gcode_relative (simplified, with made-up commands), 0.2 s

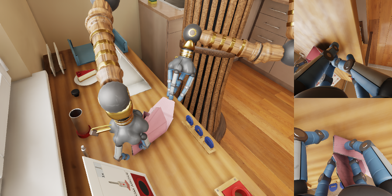R 755 -87 55, -17 4 -98, -98 13 18, 73, tips 0 -60 179, 18 0 179, -1 33 190, -23 1 181. L 433 -44 57, 51 -5 -86, -85 12 -51, 0, tips 0 -27 160, 24 -5 188, -1 -36 190, -32 -4 190. Base. Camera 1064 135 646, -64 -34 -69, -44 90 -4

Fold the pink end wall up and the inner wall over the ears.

T1 G91 G1 X0.0 Y0.0 Z0.0 A0.0 B0.0 C0.0 S72.1
T2 G91 G1 X5.3 Y-4.0 Z-13.7 A-0.4 B-4.1 C0.6 S0.0
